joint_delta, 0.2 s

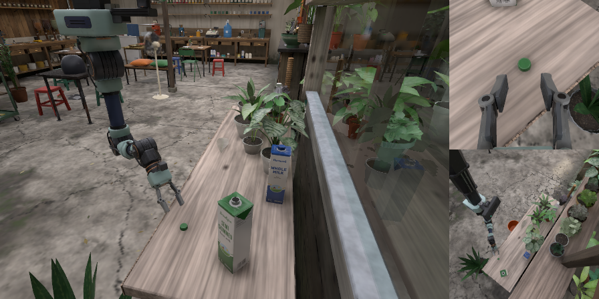R joints 38 -8 123 1 -65 0, 363 -277 873, 61 -46 -64, -61 -80 -1, 45. Torso joints 240. Base. Camera 676 -869 1449, -19 86 -48, 98 22 1

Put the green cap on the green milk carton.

R500506489500505500500
